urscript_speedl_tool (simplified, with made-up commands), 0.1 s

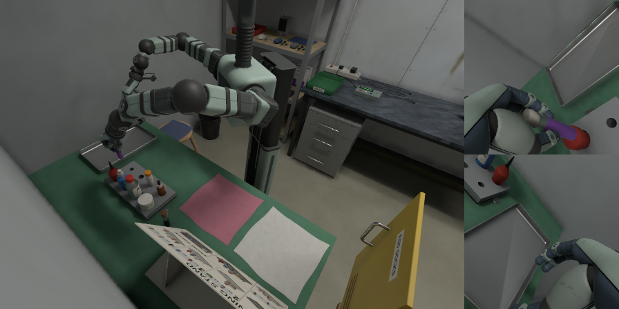R -468 613 1006, 0 100 0, -63 0 -78, 54, tips 13 6 104, 20 73 105, 6 73 105, -9 33 56. L -424 610 657, 0 100 -1, 92 0 -40, 8, tips 13 -30 104, 20 -53 105, 5 -49 104, -8 -36 47. Base. Camera 801, 3 68 73, 100 -4 0

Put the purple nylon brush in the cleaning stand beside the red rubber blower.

right: speedl(in_tool([0.000, 0.000, 0.000, 0.00, 0.00, 0.00]), a=5)
right: rq_move(82)
right: set_thumb([0.000, 0.000, 0.000])
right: set_index([0.000, 0.000, 0.000])
right: set_middle([0.000, 0.000, 0.000])
right: set_ring([0.000, 0.000, 0.000])
left: speedl(in_tool([0.131, -0.065, 0.161, 0.00, 0.00, 0.00]), a=5)
left: rq_move(255)
left: set_thumb([0.000, 0.000, 0.000])
left: set_index([0.000, 0.000, 0.000])
left: set_middle([0.000, 0.000, 0.000])
left: set_ring([0.000, 0.000, 0.000])
set_base([0.000, 0.000, 0.00])
